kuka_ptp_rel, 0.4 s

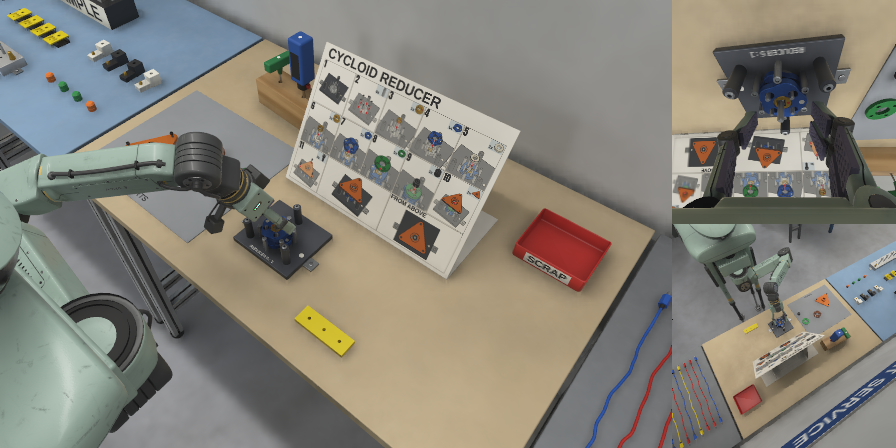R joints -91 98 65 139 -95 -81 -45, 610 84 75, 47 -5 -88, 11 99 0, 65. Torso joints 585. Base. Camera 198 -431 831, 48 42 -77, 64 -76 -2

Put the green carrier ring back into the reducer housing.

PTP_REL {A1 0.71, A2 3.57, A3 -2.72, A4 -8.99, A5 -5.48, A6 -4.36, A7 3.48}
